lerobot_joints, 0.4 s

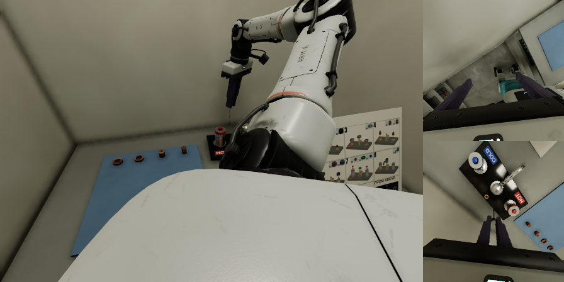R joints 38 124 -70 64 -51 74 151, 135 -782 1064, 12 -5 -99, 49 87 1, 14. L joints 165 31 -119 82 -31 115 -132, 316 198 1378, 0 0 -100, 0 -100 0, 128. Torso joints 407. Base. Head -79 37. Camera 86 -86 1390, 15 -79 -60, -98 -18 0
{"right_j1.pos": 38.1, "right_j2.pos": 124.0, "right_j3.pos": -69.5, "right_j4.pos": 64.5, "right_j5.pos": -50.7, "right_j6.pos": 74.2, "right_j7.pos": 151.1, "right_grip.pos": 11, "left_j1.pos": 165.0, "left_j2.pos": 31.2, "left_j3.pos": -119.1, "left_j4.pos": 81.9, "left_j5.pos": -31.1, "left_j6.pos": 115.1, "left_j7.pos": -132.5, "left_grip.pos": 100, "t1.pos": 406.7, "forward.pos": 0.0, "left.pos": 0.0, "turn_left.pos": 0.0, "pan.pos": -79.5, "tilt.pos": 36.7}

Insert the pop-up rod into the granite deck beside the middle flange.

{"right_j1.pos": 42.2, "right_j2.pos": 125.9, "right_j3.pos": -79.0, "right_j4.pos": 63.8, "right_j5.pos": -49.3, "right_j6.pos": 71.1, "right_j7.pos": 153.6, "right_grip.pos": 0, "left_j1.pos": 165.0, "left_j2.pos": 31.2, "left_j3.pos": -119.1, "left_j4.pos": 82.1, "left_j5.pos": -31.1, "left_j6.pos": 114.9, "left_j7.pos": -132.5, "left_grip.pos": 100, "t1.pos": 407.5, "forward.pos": -0.2, "left.pos": 0.0, "turn_left.pos": 0.0, "pan.pos": -79.5, "tilt.pos": 36.7}
